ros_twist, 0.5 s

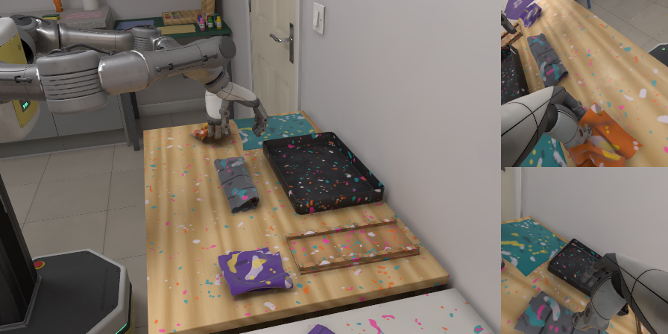R 702 -241 944, -4 7 -100, 100 1 -4, 59, tips 12 13 134, 25 89 136, 6 89 136, -11 89 131. L 646 2 842, -3 50 -86, -2 86 50, 1, tips 18 -45 133, 25 -62 135, 7 -63 134, -11 -59 132. Base. Camera 528 -1284 1427, 16 86 -49, 98 -20 -4

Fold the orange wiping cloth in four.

right_twist: {linear: {x: 0.000, y: 0.000, z: 0.000}, angular: {x: 0.00, y: 0.00, z: 0.00}}
right_gripper: {position: 0.059}
right_thumb: {thumb_x: 0.000, thumb_y: 0.000, thumb_z: 0.000}
right_index: {index_x: 0.000, index_y: 0.000, index_z: 0.000}
right_middle: {middle_x: 0.000, middle_y: 0.000, middle_z: 0.000}
right_ring: {ring_x: 0.000, ring_y: 0.000, ring_z: 0.000}
left_twist: {linear: {x: 0.000, y: -0.023, z: -0.016}, angular: {x: 0.00, y: 0.00, z: 0.00}}
left_gripper: {position: 0.000}
left_thumb: {thumb_x: 0.000, thumb_y: 0.000, thumb_z: 0.000}
left_index: {index_x: 0.000, index_y: 0.000, index_z: 0.000}
left_middle: {middle_x: 0.000, middle_y: 0.000, middle_z: 0.000}
left_ring: {ring_x: 0.000, ring_y: 0.000, ring_z: 0.000}
cmd_vel: {linear: {x: 0.000, y: 0.000}, angular: {z: 0.000}}
